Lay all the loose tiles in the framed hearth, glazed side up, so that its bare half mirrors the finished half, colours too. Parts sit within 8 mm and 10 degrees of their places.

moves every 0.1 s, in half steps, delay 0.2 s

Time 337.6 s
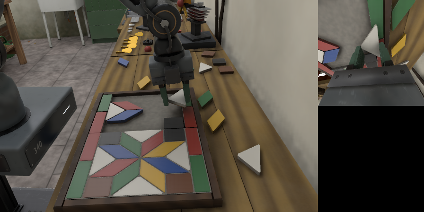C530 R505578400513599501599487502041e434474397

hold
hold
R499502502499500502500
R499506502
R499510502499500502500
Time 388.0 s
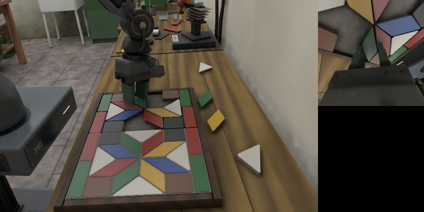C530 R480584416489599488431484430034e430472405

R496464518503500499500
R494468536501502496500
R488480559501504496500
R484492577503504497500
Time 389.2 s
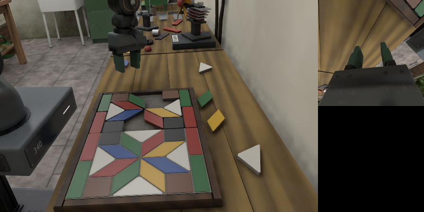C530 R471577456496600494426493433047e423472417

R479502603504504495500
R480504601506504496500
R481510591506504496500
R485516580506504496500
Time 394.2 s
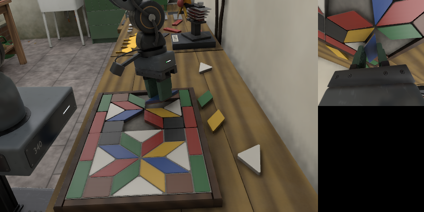C530 R497579408511599491430514570030e431472402

R500502500
R500506500
R500510500
R500512500
R500512500
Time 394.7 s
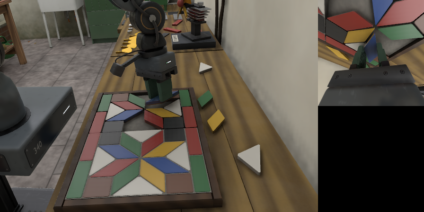C530 R497579408511599490429514569030e431472402

R498512499
R500510500
R503510499502498501510
R503508499502498501504
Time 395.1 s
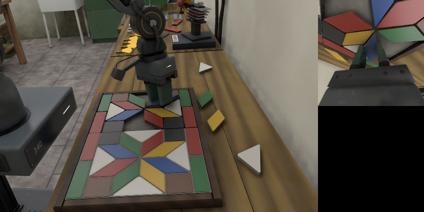C530 R497582408511599490429514569030e433473402

R501504498500500500500
hold
R500500500
hold
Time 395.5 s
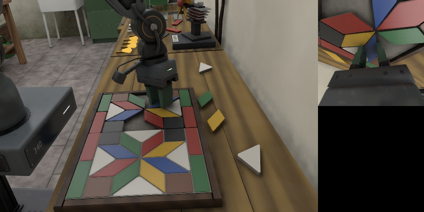C530 R497583408511599491429514569034e434474402

hold
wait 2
R500486500
R504472501500500500508
R523464508501498503500
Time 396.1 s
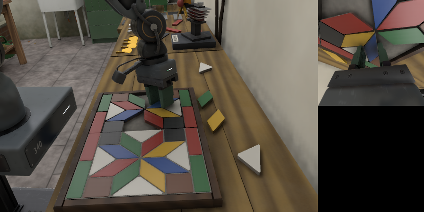C530 R497583408511599491429514569034e434474402

R547470518504494506500
R577484529506492506500
R596498535508490509500
R603510538508490509500
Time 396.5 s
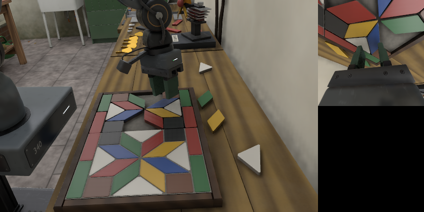C530 R502577410509599492427512568040e434474402

R598516536508490507500
R579520529506490506500
R558520522505492504500
R530512510504496501500
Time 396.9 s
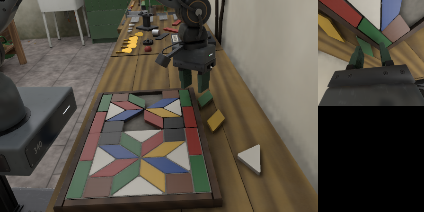C530 R524578419502600499422503562042e452489406

hold
hold
hold
R502512501
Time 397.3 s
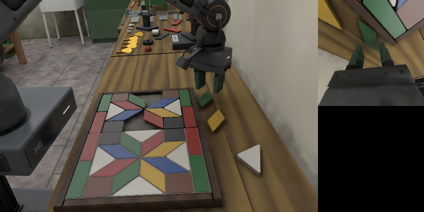C530 R530581421501600501420500560042e456493406

R504524501
R502528501
R500522500
R498512499
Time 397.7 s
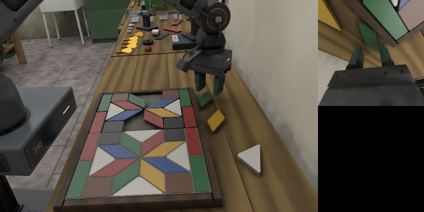C530 R530583421501600501420500560042e456494406

R500504500
hold
R500500500500500500482
hold
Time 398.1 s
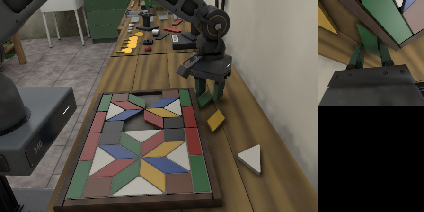C530 R530586421501600501420500560042e457495406

hold
hold
hold
hold
R500496500
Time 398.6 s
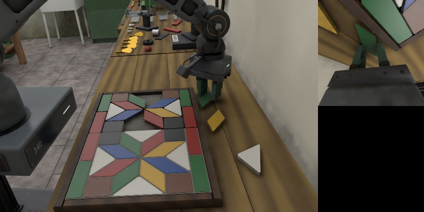C530 R530586421501600501420500560030e457495406

R500480500500500500493
R500462500500500500504
R502448501
R498448499
R482464490
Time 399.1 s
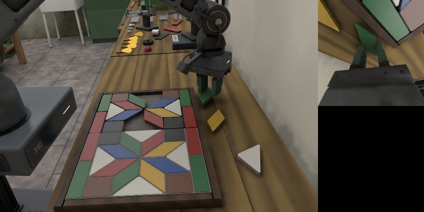C530 R530582421501600501420500560030e456494406

R463488479500504500500
R441498467500506500500
R424498457500506500500
R408498447499506502500
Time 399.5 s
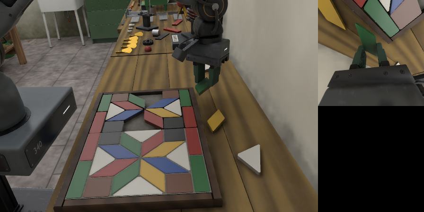C530 R525575418501600501421501561030e449486404

R403500443499508502500
R399500444499508502500
R401500445500506500500
R408508447499506502500
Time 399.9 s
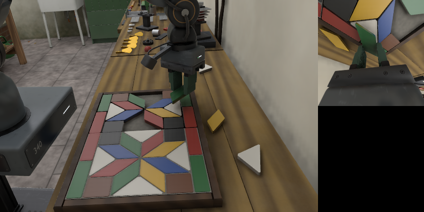C530 R507575407501600501424501565030e436475399

R421516454499506502500
R438520466499506502500
R455516476500504500500
R477510488
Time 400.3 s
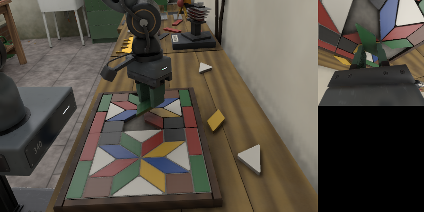C530 R488578396501600501427500569030e426470395

R493502496
hold
hold
R500502500
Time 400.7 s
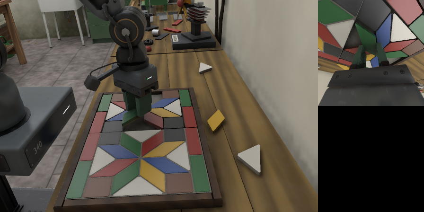C530 R484579394501600501428500569030e425469394

R500508500499502502500
R498510499
R500510500
R500508500
R500510500
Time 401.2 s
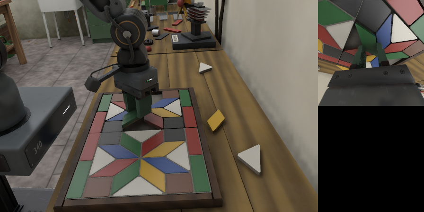C530 R484581394500600500429500570030e426470394

R499510502500500500510
R499506502500500500504
R500502500
hold
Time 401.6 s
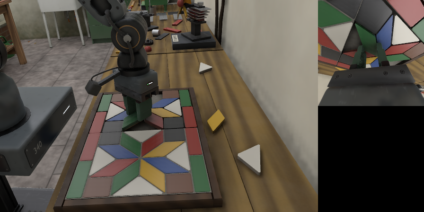C530 R484583394500600500429500570030e427470394

hold
hold
hold
hold
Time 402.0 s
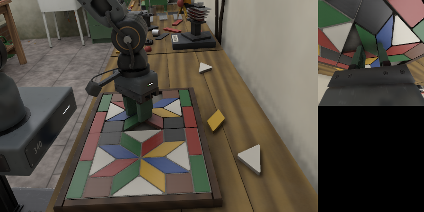C530 R484583394500600500429500570034e428470394

R500486500
R503472499500498500524
R517468489500494500500
R536476476500488500500
R558488461500484500500
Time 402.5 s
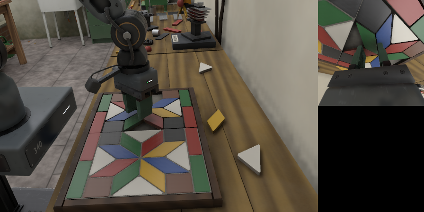C530 R484579394500600500428500569034e425469394

R574498449500480500500
R588502439500480500500
R594502435500478500500
R597500432500478500500
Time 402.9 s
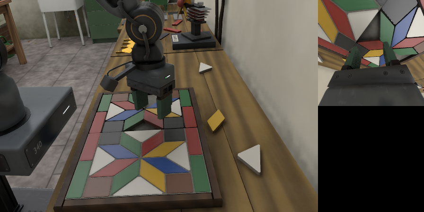C530 R497577385500600501420500560058e435474390

R597502432499480497500
R597502432499480497500
R595502433499478497500
R588506439500478500500
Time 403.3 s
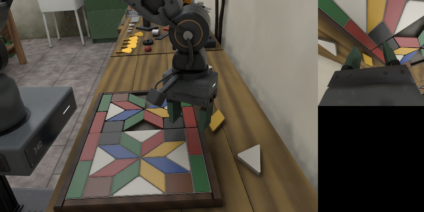C530 R518577371500600500412500547058e449485384

R578512446500480500500
R560518459501482498500
R542518470499486497500
R522510486
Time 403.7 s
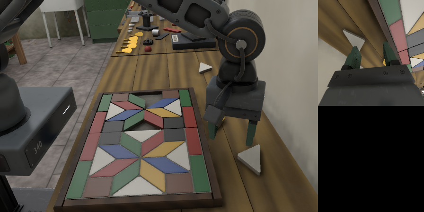C530 R534578361500600501406499534058e458497379

R508504496
hold
hold
R502512501
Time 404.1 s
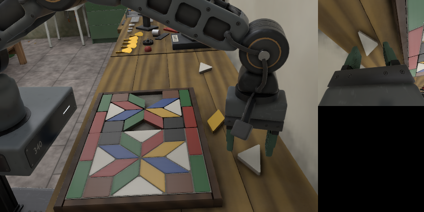C530 R539580357501600500404500528058e461504377

R504522499500498500488
R503528499
R500522500
hold
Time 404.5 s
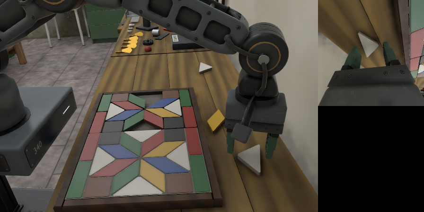C530 R540583357501600500404501528058e462506377

R500506500
hold
R500500500500500500489
hold
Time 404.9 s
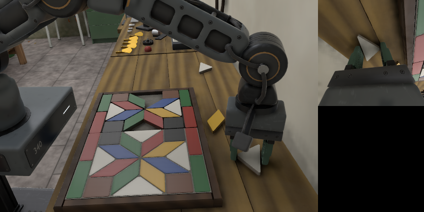C530 R540586357501600500404501528046e463507377

hold
hold
R500488500500500500493
R500470500
R495454502500506500504
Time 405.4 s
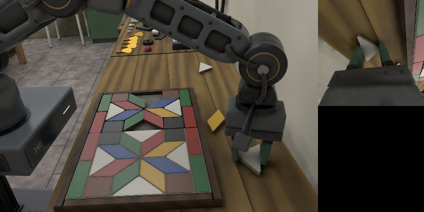C530 R540586357501600500404501528041e463507377

R487446508500516500500
R473456516500526500500
R461478522500532500500
R449494527500536500500
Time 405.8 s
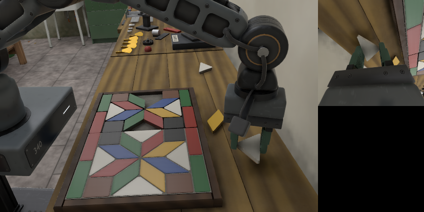C530 R539578357501600500406501533041e460502377

R443498531500538500500
R440498532502538501500
R440500532502538501500
R440500532500536500500
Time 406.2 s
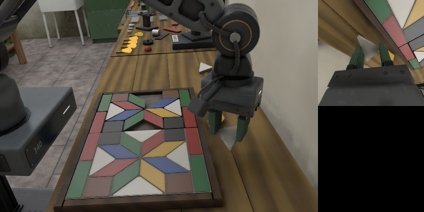C530 R529575363501600500417501555041e453491381

R440498534499536502500
R440498532501538503500
R443498531502538501500
R442498533500538500500
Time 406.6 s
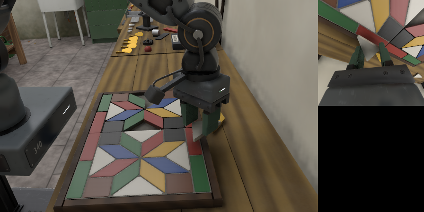C530 R514575370501600500437501578041e443480385

R440498534499536502500
R440500532499536502500
R440500532500538500500
R443504531502538501500
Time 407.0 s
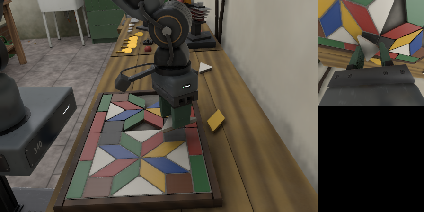C530 R503575376501600500458500591041e436475388

R449512527502538501500
R459518522500534500500
R469518517500528500500
R482514511500518500500
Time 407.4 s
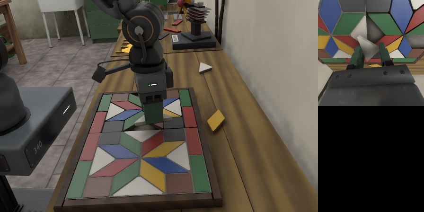C530 R490577383501600501488500599041e427470391

R492506504
R497500501500502500500
hold
hold
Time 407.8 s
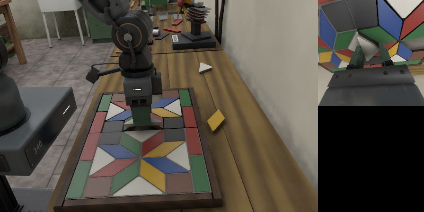C530 R487579385501600500498500600041e427470391

R500502500
R500508500
R500512500499500502500
R500510500
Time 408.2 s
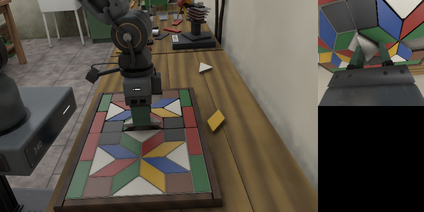C530 R487579385501600500499500600041e427470391

R500508500
R500510500
R500512500500500500510
R500508500500500500504
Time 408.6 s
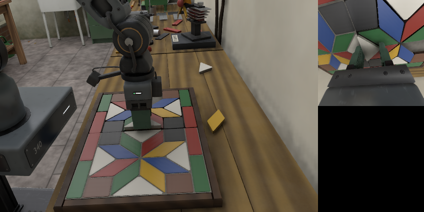C530 R487582385500600500499500600041e429471391

hold
hold
hold
hold
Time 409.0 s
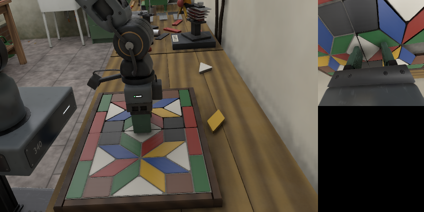C530 R487583385500600500499500600050e430472391

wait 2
R500484500
R503472499500498500496
R513470500500488500500
R528478503500478500500
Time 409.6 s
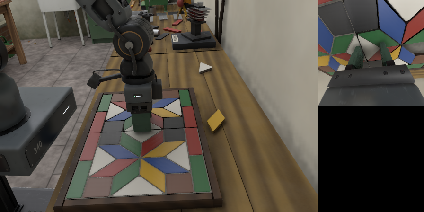C530 R487581385501600500499500600045e428471391

R546488507500468500500
R560496510500462500500
R570502511500460500500
R575500511500460500500
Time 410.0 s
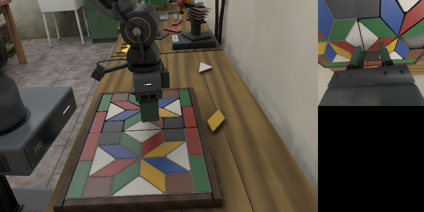C530 R492577386501600500485500599041e429471392

R577500510500458500500
R579500510500458500500
R578502512501460498500
R576502511501460498500
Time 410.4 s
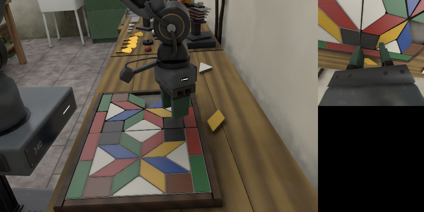C530 R508577388500600500456500590041e440477392

R569508509501460498500
R563514509500460500500
R546516507500466500500
R534514505501474498500
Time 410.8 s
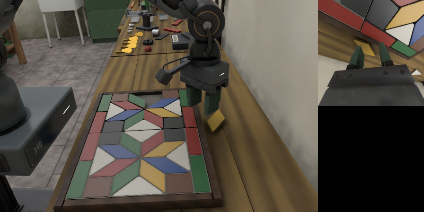C530 R525578391501600500429500571041e452488393

R518510502501486498500
hold
hold
R498500499500500500500
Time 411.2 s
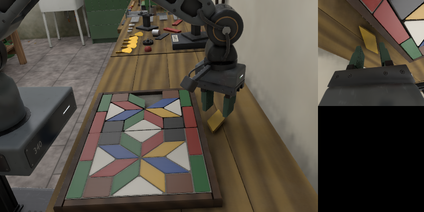C530 R531581392501600501419500559041e456492393

R500502500
R500512500
R502522501
R502526501
R502522501
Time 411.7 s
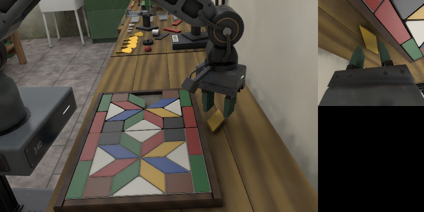C530 R531581392501600501419500558041e456493393

hold
hold
hold
R500500500500498500484
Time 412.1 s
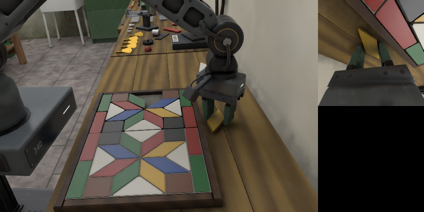C530 R531586392501600501419500559041e458495393

hold
hold
hold
hold
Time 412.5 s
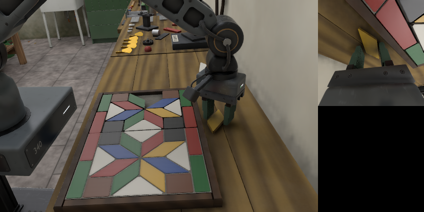C530 R531586392501600500418500558041e458495393

hold
hold
R498500499500500500493
R500490500
R500472500500500500504
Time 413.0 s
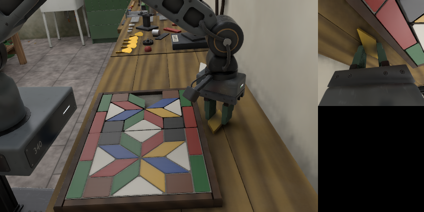C530 R531586392501600501418500558030e458495393

R500454500
R500444500
R494454504498502499500
R480476514496504499500
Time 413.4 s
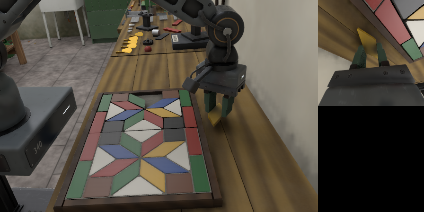C530 R531578392501600501418500558030e455491393

R461494527497506497500
R445498538498506495500
R431498546496508494500
R423498552495508496500
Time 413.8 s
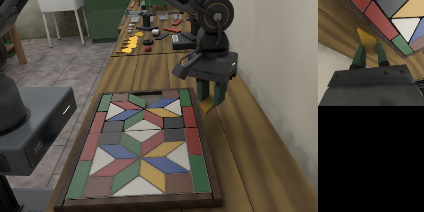C530 R524575397503600498421504561030e449484396

R420498555495508496500
R417498556495508496500
R423504552496508494500
R431512546496508494500
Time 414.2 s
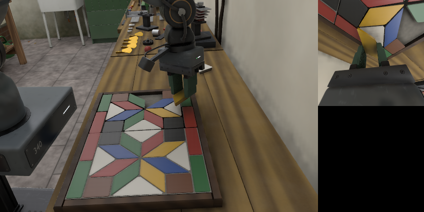C530 R507575408507600494425509565030e437475401

R443518537497506497500
R456518529497506497500
R473512518
hold
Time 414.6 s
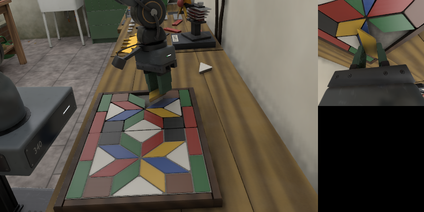C530 R496578415510599491428513568030e431472404

R497500501500500500500
hold
hold
R502502501
R502508501
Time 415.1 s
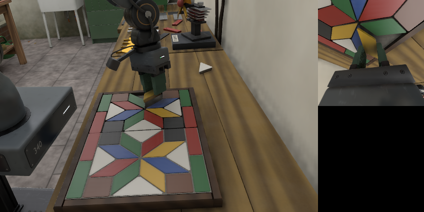C530 R493579417511599491429514569030e429472405

R502512501
R500512500
R500510500
R500510500
